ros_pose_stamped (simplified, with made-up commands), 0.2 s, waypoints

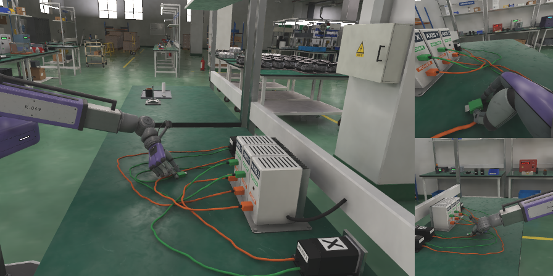R 652 256 14, 67 11 -74, 17 -99 1, 12, tips 16 25 122, 15 67 123, 7 36 87, -8 32 78, -18 32 71. Base. Camera 996 -693 499, -23 92 -32, 97 25 4
pose: {position: {x: 0.6523, y: 0.2562, z: 0.0135}, orientation: {x: -0.928, y: -0.079, z: -0.362, w: 0.027}}
gripper: {position: 0.0117}
thumb: {thumb_x: 0.0162, thumb_y: 0.0248, thumb_z: 0.1218}
index: {index_x: 0.0154, index_y: 0.0666, index_z: 0.1226}
middle: {middle_x: 0.0066, middle_y: 0.0365, middle_z: 0.0867}
ring: {ring_x: -0.0082, ring_y: 0.0316, ring_z: 0.0784}
little: {little_x: -0.0182, little_y: 0.0321, little_z: 0.0706}
base: {forward: 0.0000, left: 0.0000, turn_left: 0.000}

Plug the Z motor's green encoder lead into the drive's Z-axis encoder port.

pose: {position: {x: 0.6494, y: 0.2566, z: 0.0130}, orientation: {x: -0.939, y: -0.160, z: -0.299, w: 0.050}}
gripper: {position: 0.0092}
thumb: {thumb_x: 0.0150, thumb_y: 0.0278, thumb_z: 0.1209}
index: {index_x: 0.0148, index_y: 0.0685, index_z: 0.1227}
middle: {middle_x: 0.0055, middle_y: 0.0365, middle_z: 0.0867}
ring: {ring_x: -0.0083, ring_y: 0.0311, ring_z: 0.0769}
little: {little_x: -0.0180, little_y: 0.0324, little_z: 0.0706}
base: {forward: 0.0001, left: 0.0007, turn_left: 0.000}
